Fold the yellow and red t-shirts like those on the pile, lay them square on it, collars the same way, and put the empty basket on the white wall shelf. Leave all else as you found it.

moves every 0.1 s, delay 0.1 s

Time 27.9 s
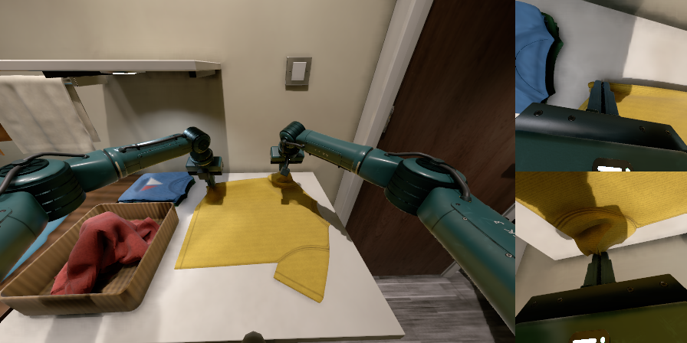C532 R523591401500584554400500499004e567548312 L452599387500594534600500501003e411546306 E499531

R501489480501500500500 L500495490504500500500
R501490479 L500495489504500500500
R501491478501500501500 L500496489504500500500
R501492478501500501500 L500497489504500500500
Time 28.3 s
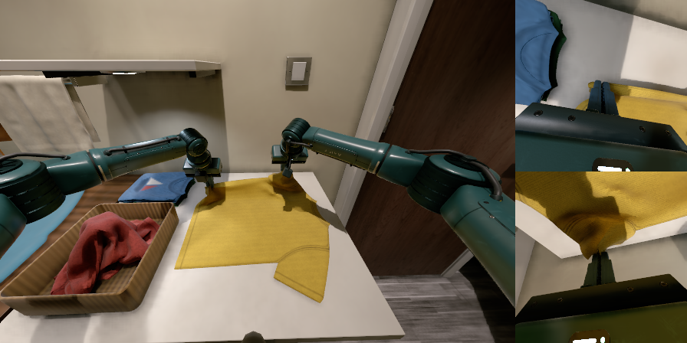C532 R523586393500583556400500499004e575546310 L452597382500592540600500501003e405544303 E499531

R501495478501500500500 L500498490504500501500
R501497479501500500500 L500498490504500501500
R500499479501500500500 L499499490504500500500e489495493
R501501480501500500500 L500500491504500500500
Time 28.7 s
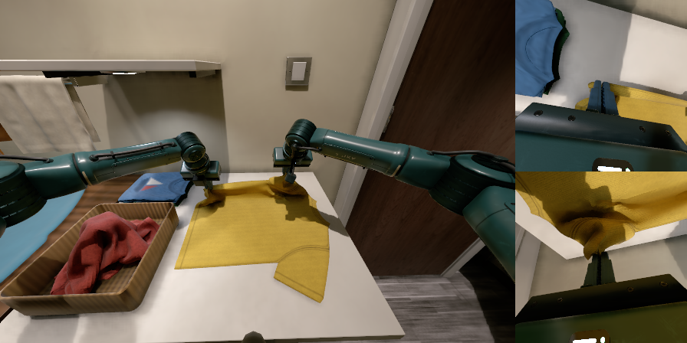C532 R523584384499582557400500499004e583545307 L452596378499589545600500501003e400544301 E499531

R501503480502500500500 L500501491504500500500
R501505479 L500502491504500500500
R501507479501500500500 L500503490504500500500
R501508479501500500500 L500504491504500500500
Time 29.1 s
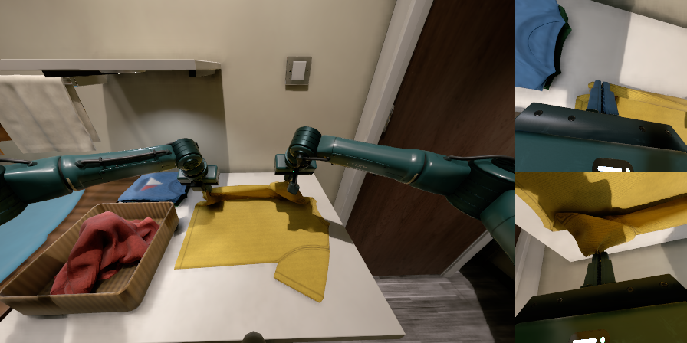C532 R523585375499580560400500499004e588545305 L452596374499586551600500501003e396543298 E499531

R501510479502500500500 L500504491504500500500
R501510480 L500504491504500500500
R501510480501500500500 L500504491504500500500
R501510481502500500500 L500505492504500500500
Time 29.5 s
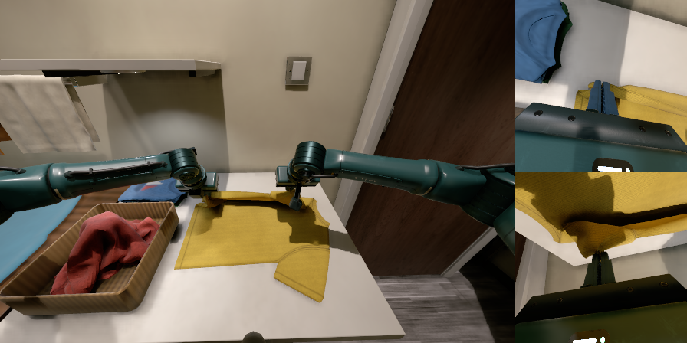C532 R524589366499579562400500499004e592547302 L452598370499583556600500501003e393544296 E499531

R501510482 L500505492504500500500
R500511482501500500500 L500504493504500500500
R501511483501500500500 L500504493503500500500
R501513484502500500500 L500505493503500500500
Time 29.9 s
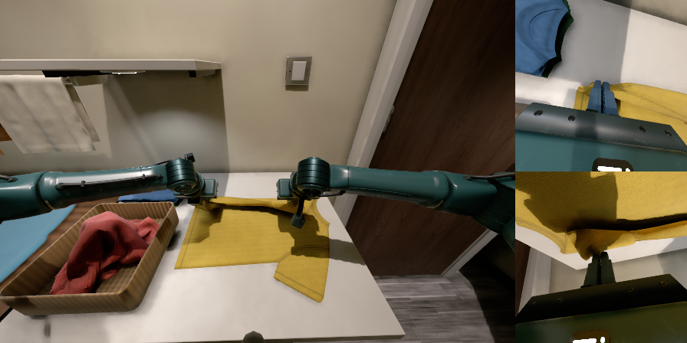C532 R524593359499577564400500499004e595549301 L452600367499580560600500501003e390545294 E499531

R501514484 L500506493504500500500
R500515485502500500500 L500507494504500500500
R500515486 L500507495503500500500
R501515487501500500500 L500506495503500500500
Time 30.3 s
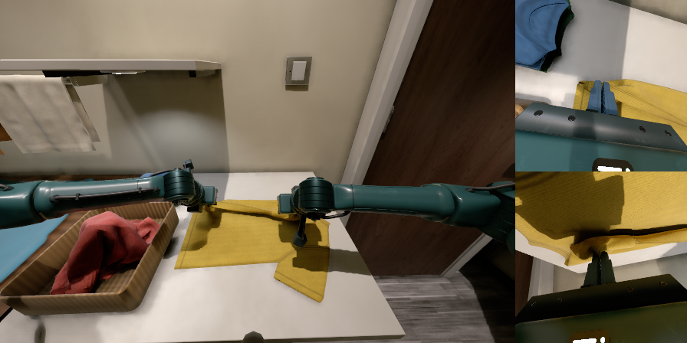C532 R524599352500575566400500499004e597552299 L453603364499577564600500501003e388547293 E499531

R501512490501500500500 L500505496503500500500
R500509493 L500504497
hold
L499501500
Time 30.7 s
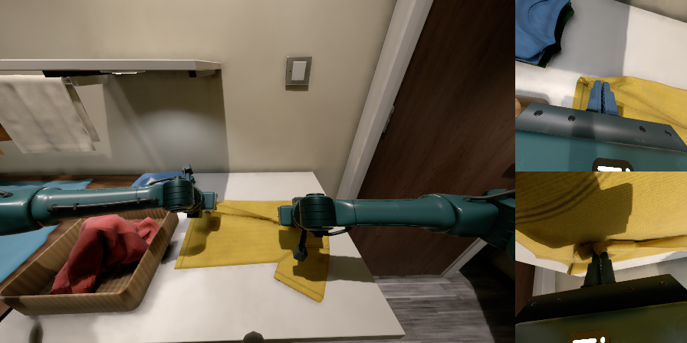C532 R524604349500574567400500499004e598555298 L453604362500574567600500501003e388549292 E499531

R500500499
hold
R500500500
R501499502501499500500 L500499502501500500500
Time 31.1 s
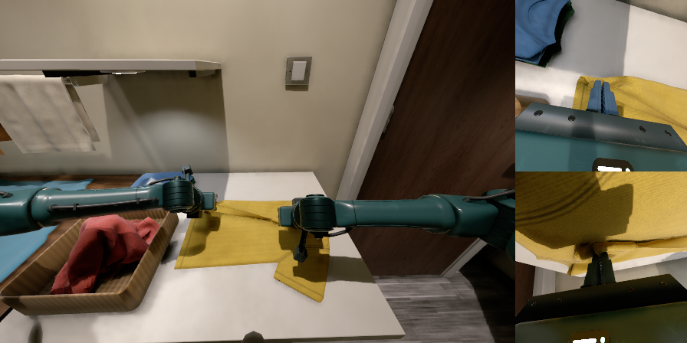C532 R524604348500574567400500499004e598555298 L452605362500574567600500501003e387549292 E499531

R501498504 L500498503
R500497506501500500500 L500497504501500500500e502495502
R500497507 L499497506502500500500
R500496507502500500500 L499497506
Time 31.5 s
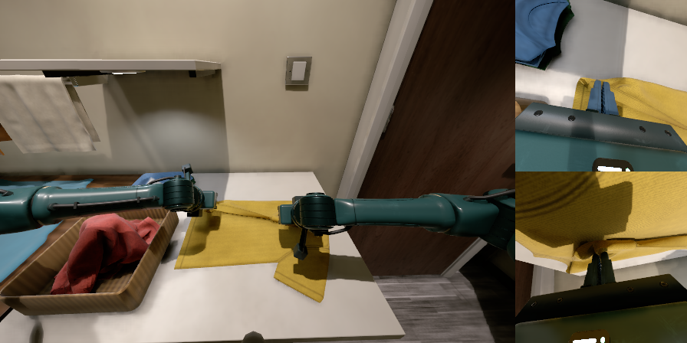C532 R524603350499574568400500499004e598555298 L453604364500573568600500501003e388549292 E499531

R500496506 L500498505
R500497505 L500497504501500501500
R500498504501500500500 L500498503
L500499502501499500500
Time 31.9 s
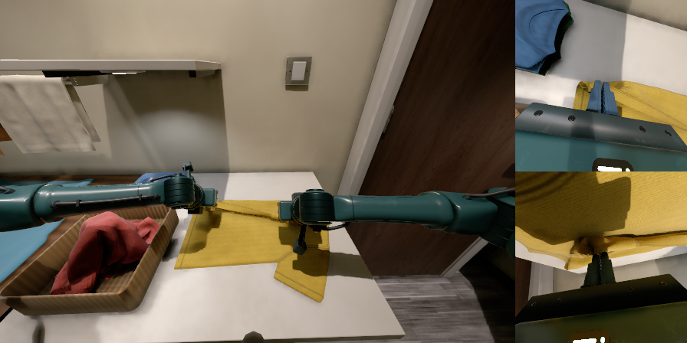C532 R524602353499572569400500499004e598555299 L452603366499572569600500501003e388548292 E499531

hold
hold
hold
R500500500500500500532 L499500500500500500533
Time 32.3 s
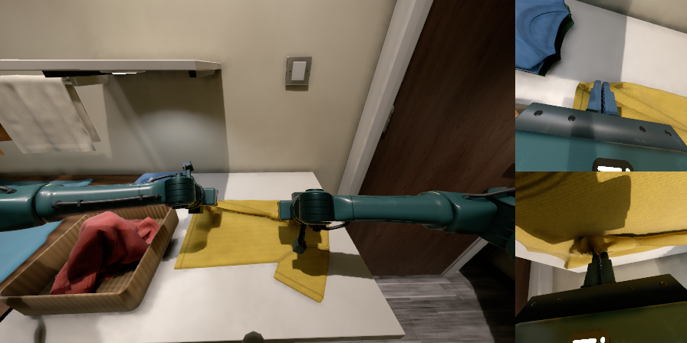C532 R524601353499572570400500499004e598555299 L453602366499572569600500502003e388548293 E499531

hold
hold
hold
hold
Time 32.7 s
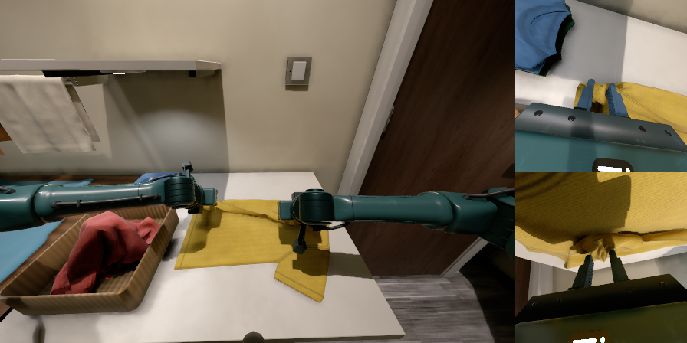C532 R524601353499572570400500499034e598555299 L452602366499572569600500502029e388548293 E499531

hold
hold
hold
R501495493498500500500 L501496493499500500500
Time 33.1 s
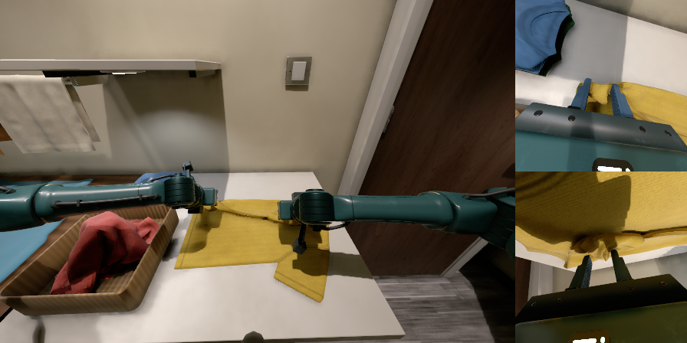C532 R524601353499572570400500499036e598555299 L452602366499572569600500502036e388548293 E499531

R501490486497500500500 L501490485497500500500
R502486479495500500500 L501485478495500500500
R502486474494500500500 L502484475494500500500
R502485472494500500500 L502485473493500500500
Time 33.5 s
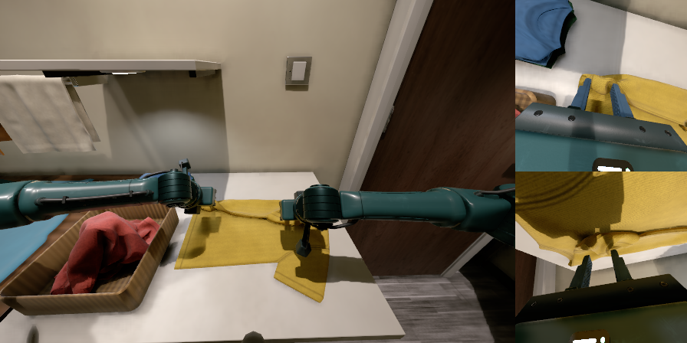C532 R525597346499576565400500499036e599553298 L453598359499575566600500501036e387546291 E499531

R502486471493500500500 L501485472493500500500
R502487470493500499500 L500486471493500500500e494487493
R502488470493500499500 L500487470494500500500
R502489470493501499500 L501488470494500500500
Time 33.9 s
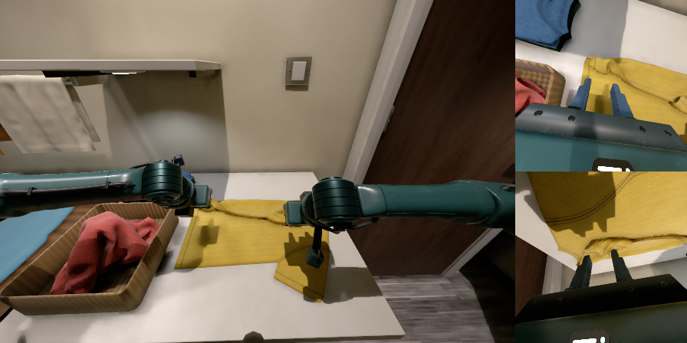C532 R525591334499581558400500498036e601549297 L453592347499581558600500501036e384542288 E499531

R502490469493501500500 L500489470493500500500
R501490469494500500500 L500489470493500500500
R502491469494500500500 L500490470493500500500
R501493470493500499500 L500492471493500500500
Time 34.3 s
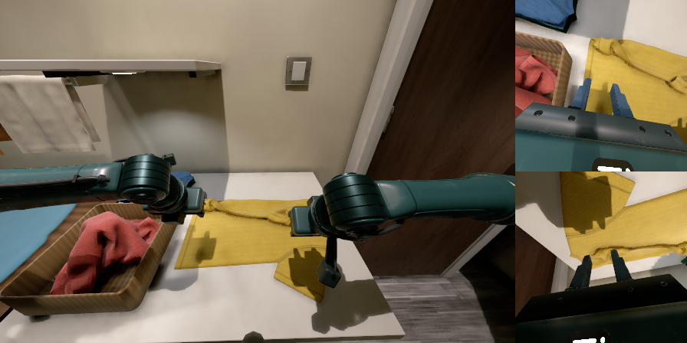C532 R526587320499586551400500499036e601545296 L453587334500586550600500501036e382538285 E499531

R501494472494500499500 L500494474494500500500e498491495
R500496477495500500500 L500495479495500501500
R500497483496500500500 L500497484
R501499491 L500499491498500500500
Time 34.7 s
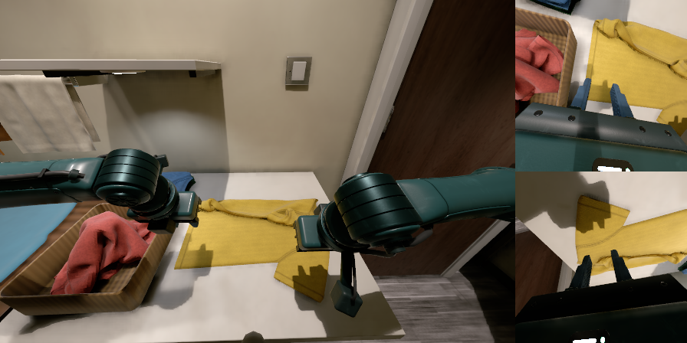C532 R526584309499590544400500499036e600543297 L453584324499590543600500501036e381535283 E499531

hold
R500500500
hold
R500500501500501500505 L500500501500501500500
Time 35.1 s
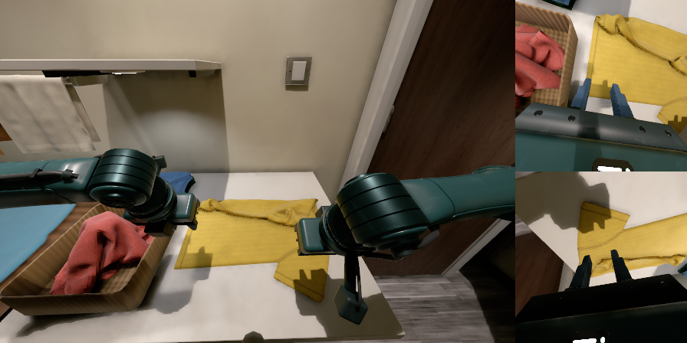C532 R526584308500591542400500499036e600542297 L453584322499591542600500501036e380535283 E499531

R500500503499504501500 L500500504499504501500
R499500507498507502503 L500500507498507502504
R499501510497511503500 L500501510497511503500
R499501512496514503500 L500501512496514503500
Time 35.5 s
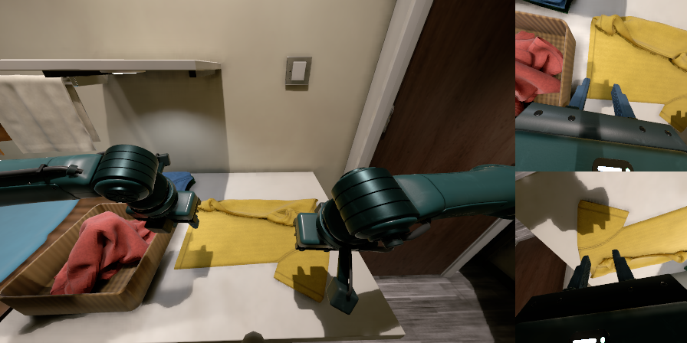C532 R526584310501591541400498506039e600542297 L453584324501591541600502494040e380535283 E499531

R499501514496515503500 L499501513496515503500
R499501515496515503504 L499502513496515503500
R500502514497515504500 L500502514497515504500
R500502514497515504505 L500502514497515504500
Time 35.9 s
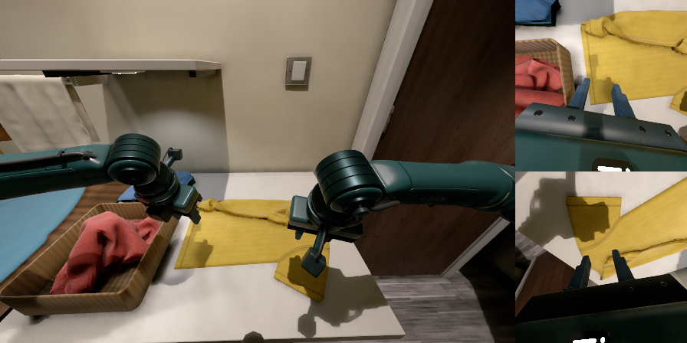C532 R526585316505594534404495528043e598543299 L453585330505594534596505472040e380536283 E499531

R500502515496515503500 L500502514496515504500
R499503515496515503500 L500503514496515503500
R499503515496515503500 L499503514496515503500
R499503515497514504504 L499503514496514504500
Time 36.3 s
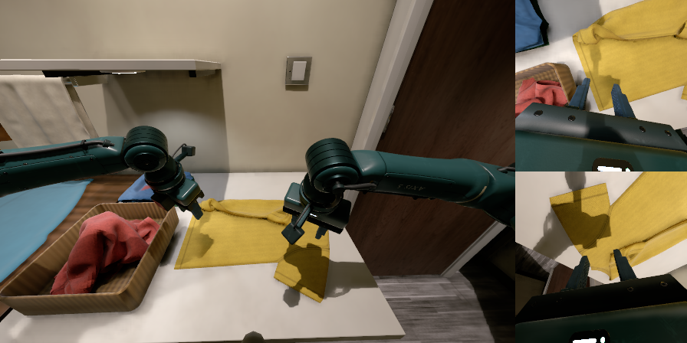C532 R526586322507596528413492549045e596545300 L453586336507596528587508451040e382537286 E499531

R499503515497514504500 L500503514496514504500
R500504515496515503500 L500504514497515504504e507498507
R500503516496515503500 L499504514497515503500
R500503516497515503503 L499503514496515503500
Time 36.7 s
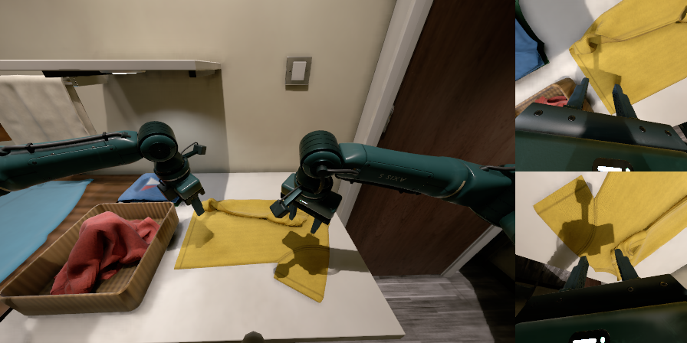C532 R525587328507598521426491567049e594546301 L453587342507597522574509433044e386537289 E499531

R499504516497515504500 L500504514496515503500
R499504516496515504500 L499504514497515504500
R499504516497515503500 L499504514497515503500
R500504516497515502500 L499504515497515503503
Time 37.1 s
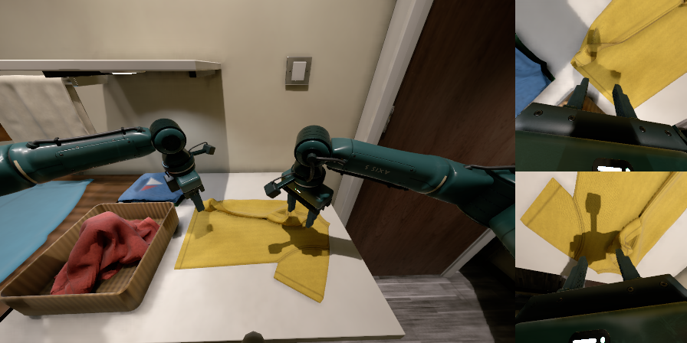C532 R525589335506599514443492582052e592548303 L453589348506599515557509418044e390538293 E499531

R499505517497515502500 L499505515497515503500
R500506517497515503500 L499506515497515503497
R500507517497515503500 L499507515497515503500
R499507517497515503500 L499507515497515503500
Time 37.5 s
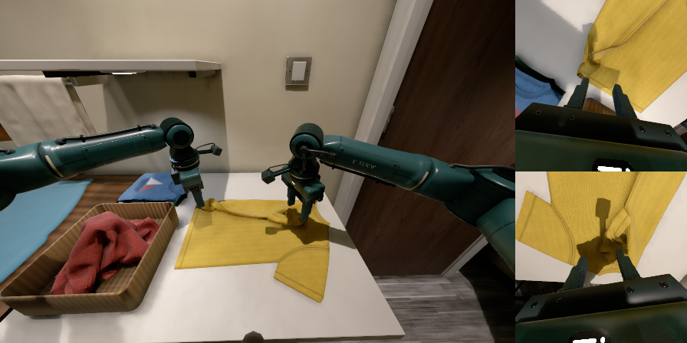C532 R525591342505600508463494593052e589549304 L452591354505600509537506407043e395539297 E499531

R499507518497515502500 L499507515497515502500
R499507518497515502500 L499508515497515502500
R499507517498514502500 L499507514497514503500
R500506515498513503500 L499507513497513503500
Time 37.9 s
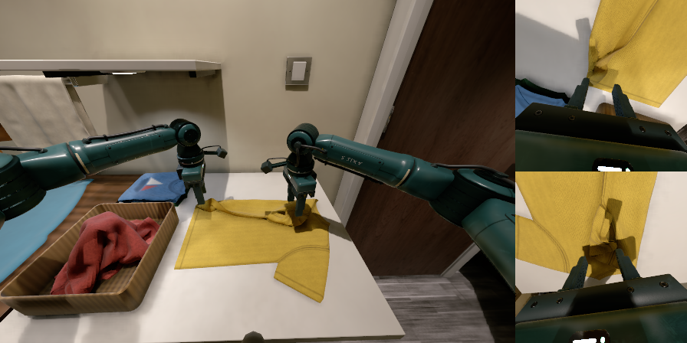C532 R525594350503600502485498599052e585551306 L452594361503600503515503401043e401541301 E499531

R500505512498510502500 L499506511498510502500
R500504510499507501500 L499504508499508501500
R499502505500504501500 L500502504
hold
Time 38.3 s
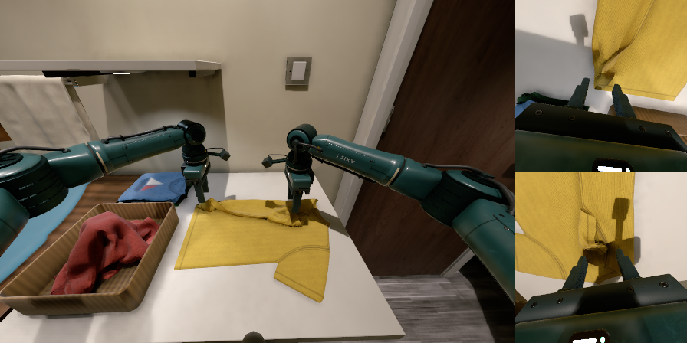C532 R525596354500600500498500600052e583552307 L451596365500600500501500400043e407542304 E499531

R500500500500500500500 L500500500500500500500
hold
hold
R500501500498500500500 L501502500499500500500
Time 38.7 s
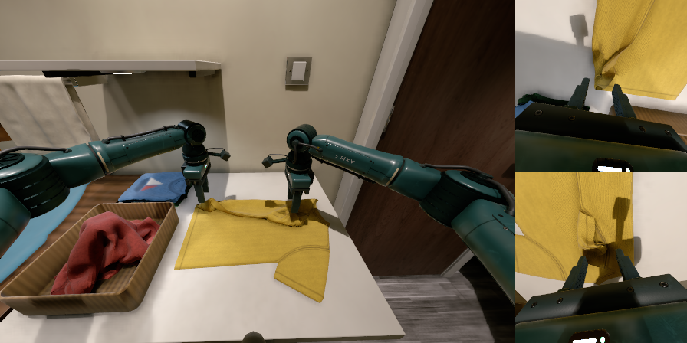C532 R525596354500600500499500600052e582552307 L451596365500600500501500400043e407542304 E499531

R500504500496500500500 L501504500498500500503
R500507500494500500500 L501506500496500500500
R500508499493500500500 L500508500495500500500
R499508499493500500500 L501509499495500500496e509501504
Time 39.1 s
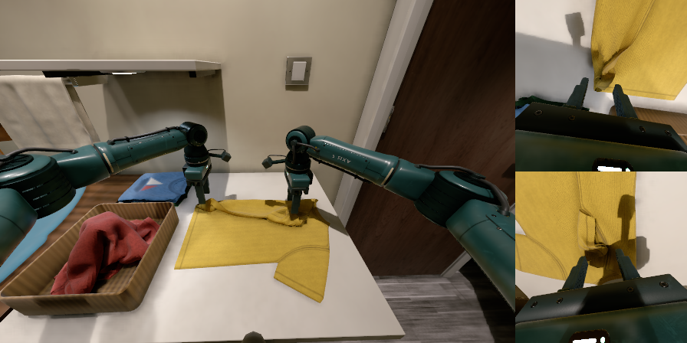C532 R525598354500600493499507600052e581553308 L452598365500600496501496400046e409543305 E499531

R499508499493500499503 L501508499495500500495
R500508499492500499500 L501507500495500500500
R500508499492500500496 L501509500495500500500
R500508500493500500500 L500508500496500500500
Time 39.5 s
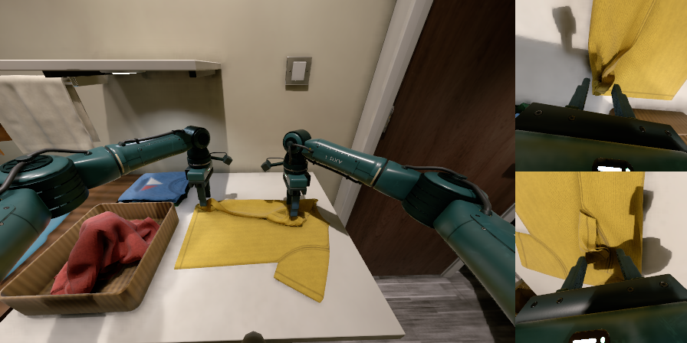C532 R524601354500598482499518598055e576554309 L452601365500599488501488401041e413544307 E499531

R499506499494500500500 L501507499496500500500
R500505500495500500500 L500506499497500500500
R500504500496500500500 L500504500498500500500
L500502500499500500500
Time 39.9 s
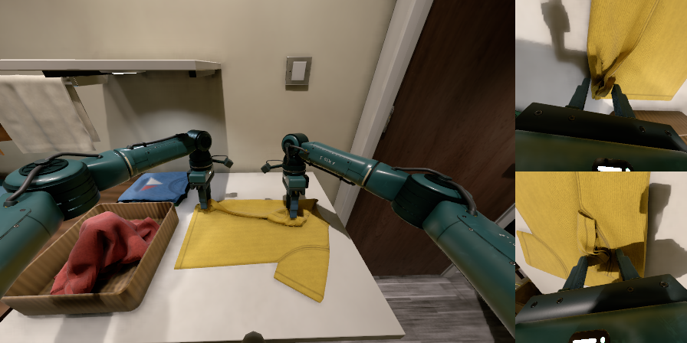C532 R524604354500596474499526596051e572556310 L452604364500599484501484401041e416546308 E499531

hold
hold
hold
hold
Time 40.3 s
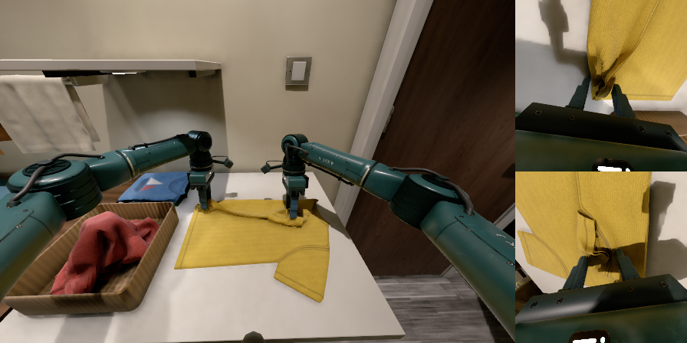C532 R524604354500596473499527596051e572556310 L452605364500599483501483401041e416547308 E499531

hold
R500500500500500500474 L500499501500500500480
hold
L500500500
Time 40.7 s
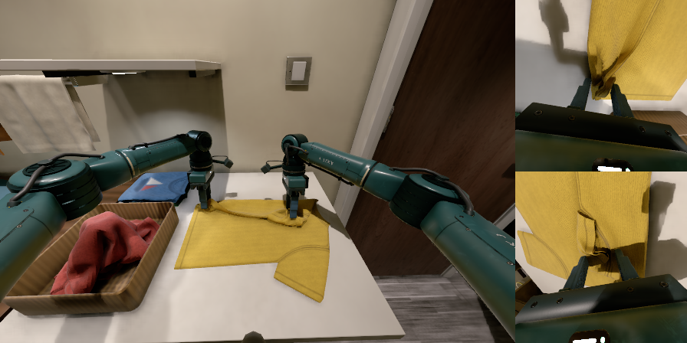C532 R524604354500596473499527596045e572556310 L452604365500599483501483401033e417547308 E499531

hold
hold
L500500500500500500497
hold
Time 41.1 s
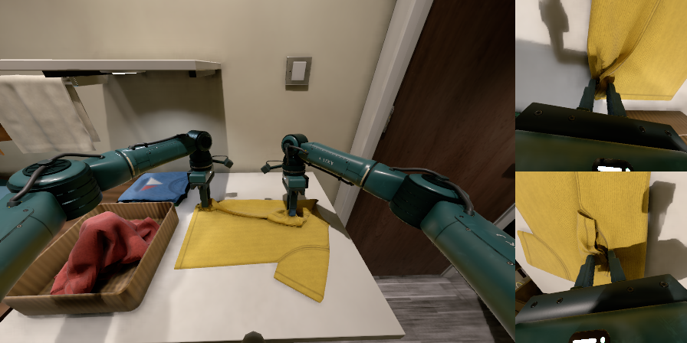C532 R524604354500596473499527596025e572556310 L452604365500599483501483401018e416547308 E499531

hold
R500501500500500500490 L500500500500500500491
R500501500500500500490 L500500500500500500491
R500500500500500500490
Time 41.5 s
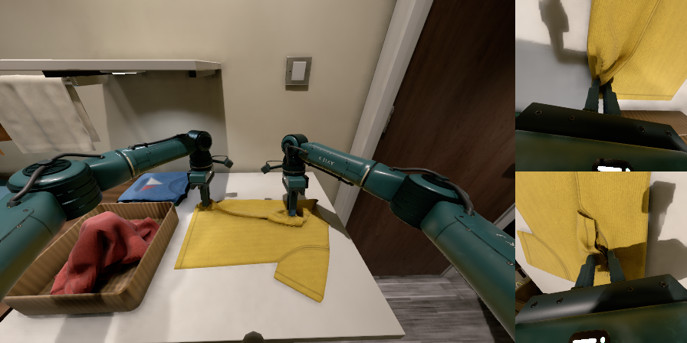C532 R524604354500596473499527596019e572556310 L452604365500599483501483401008e416547308 E499531

R500500500500500500493 L500500500500500500495
R500500500500500500493
R500500500500500500493
hold
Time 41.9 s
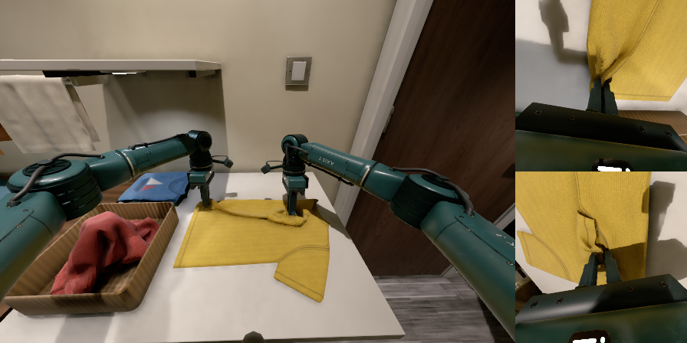C532 R524604354500596473499527596015e572556310 L452604365500599483501483401003e416547308 E499531

hold
R500500500500500500495
hold
hold
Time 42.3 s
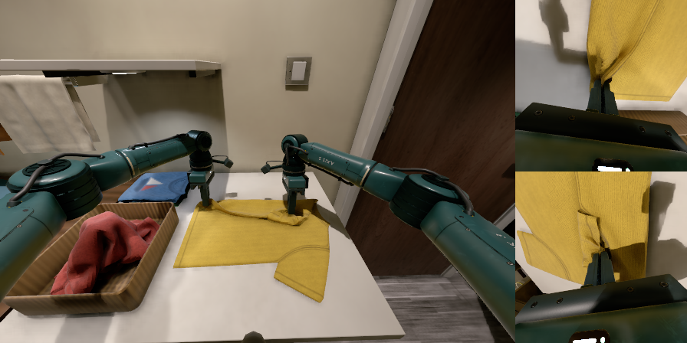C532 R524604354500596473499527596003e572556310 L452604365500599483501483401003e416547308 E499531

hold
hold
hold
hold
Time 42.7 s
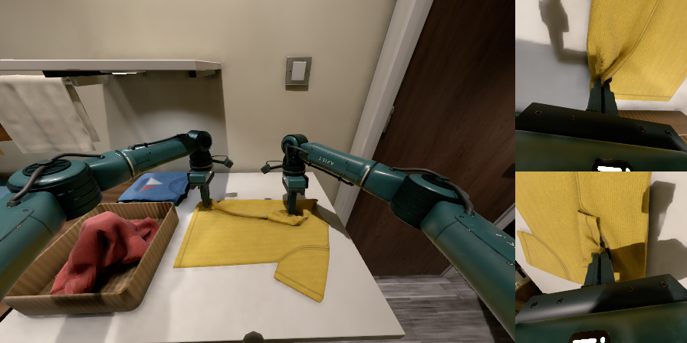C532 R524604354500596473499527596003e572556310 L452604365500599483501483401003e416547308 E499531

R500494502501500500500 L500498502501500500500
R500487504504500500500 L500495504502500500500
R500481506506500500500 L499492506504500500500
R500478507507500500500 L499490507505500500500
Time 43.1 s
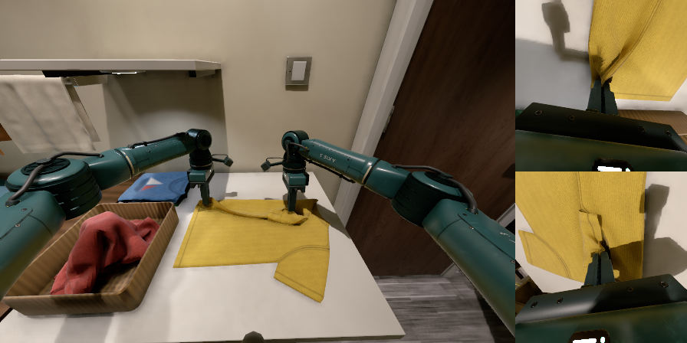C532 R524601355500597476499524597003e572555310 L452603366500599485501485401003e416546308 E499531

R500478509508500500500 L499490508505500500500
R501480511508500500500 L500492508505500500500
R501482512507500500500 L500494508505500500500
R500482513507500500500 L499495508504500500500
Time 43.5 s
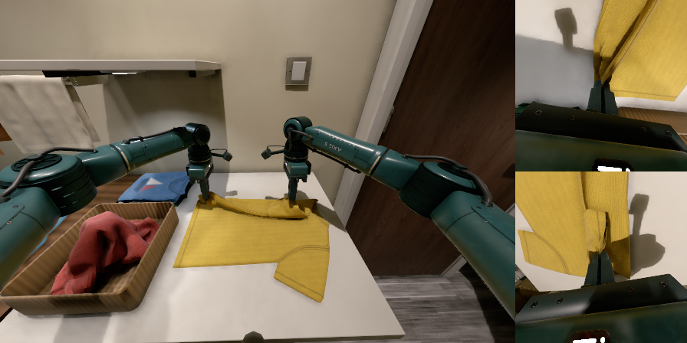C532 R524592359500599487499513599003e574550310 L452599369500600492501492400003e415544307 E499531

R499484514508500500500 L499496508504500500500
R499484516508500500500 L500497508504500500500
R500484518507500500500 L500497508503500500500
R500485520507500500500 L499498508503500500500
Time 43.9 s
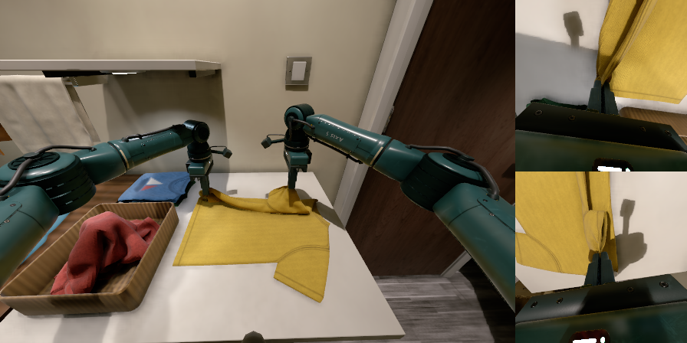C532 R524585365500600498499502600003e573546310 L451598372500600498501498400003e415543307 E499531

R500486521507500500500 L499498508503500500500
R500488522507500500500 L499498508503500500500
R500490522507500500500 L500498509503500500500
R500493523507500500500 L500499509504500500500
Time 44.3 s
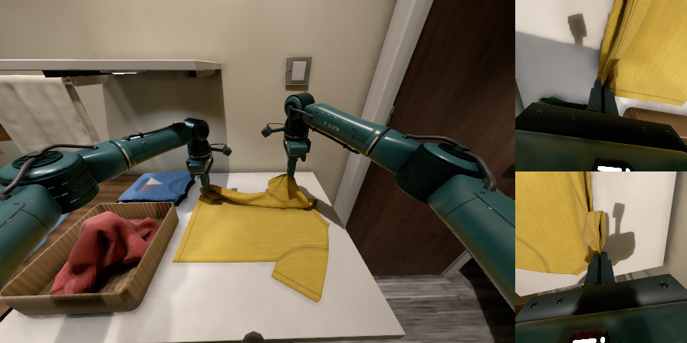C532 R525579374500600507499493600003e569542311 L451597376500600502501502400003e417543308 E499531

R500495523507500500500 L499500509504500501500
R499498522508500501500 L499501509503500500500
R500500522509500500500 L500501509503500500500
R500501522509500500500 L500502509503500500500
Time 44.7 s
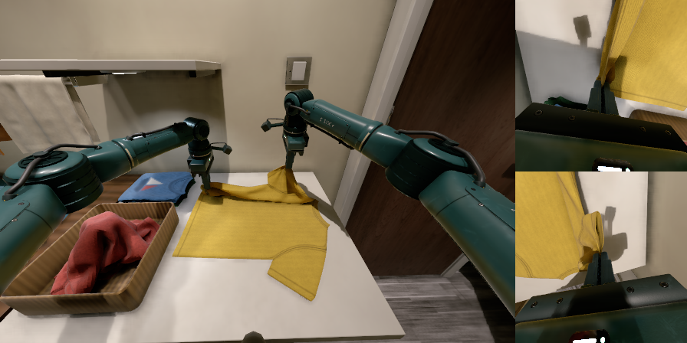C532 R524577383500598518499482598003e565540312 L451597380500600507501507400003e418543308 E499531

R499501523509500500500 L500503509503500500500
R499503523509500500500 L499503509503500500500
R500504522508500500500 L499503508503500500500
R500504520508500501500 L500504508503500500500
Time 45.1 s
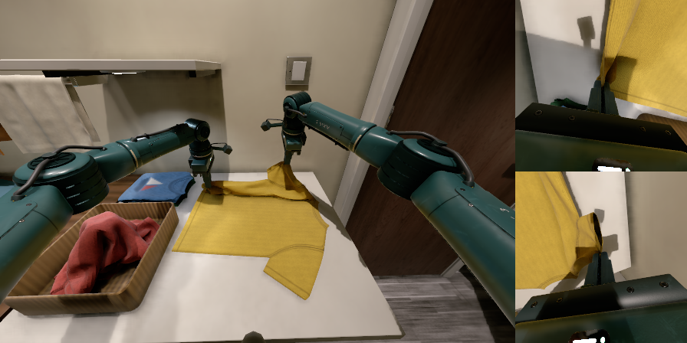C532 R524578393500596530499470596003e561540312 L451598383500599511501511401003e420544309 E499531

R500504517507500501500 L500504507503500500500
R500504512505500500500 L500503505
R500502506
hold
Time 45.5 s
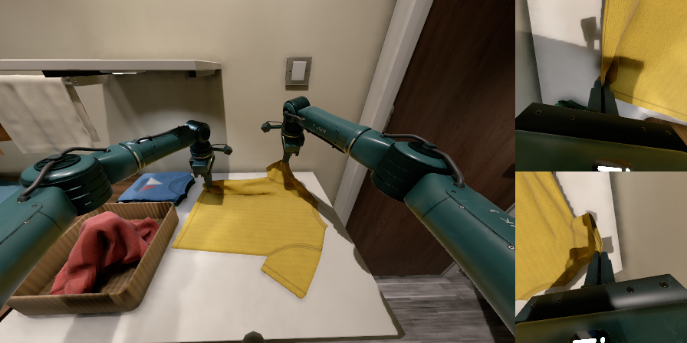C532 R525580399500593537499463593003e559541313 L451599386500599514501514401003e421545309 E499531

R500500501
hold
hold
hold
